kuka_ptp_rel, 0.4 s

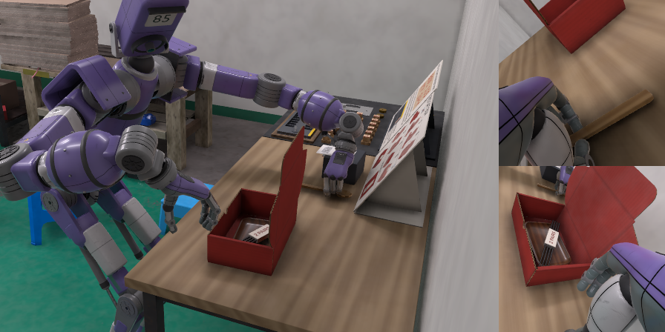R joints 70 77 -22 99 106 -80 -37, 469 -359 172, 0 0 -100, 59 80 0, 52, tips 15 14 124, 21 80 125, 4 80 125, -13 81 122. L joints 107 34 -87 43 124 -75 -89, 614 223 0, 0 0 -100, -2 100 0, 1, tips 18 -34 106, 19 -57 107, 6 -44 63, -10 -42 56. Torso joints 376. Base. Camera 971 -1167 764, -37 82 -43, 90 43 4

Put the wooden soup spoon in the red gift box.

R: PTP_REL {A1 0.21, A2 -0.03, A3 0.04, A4 0.00, A5 0.00, A6 -0.17, A7 0.09}
R: GRIP(52.1)
L: PTP_REL {A1 7.18, A2 3.82, A3 -0.62, A4 7.44, A5 0.22, A6 -3.38, A7 7.09}
L: GRIP(0.0)
SET_torso({t1 -1.0})
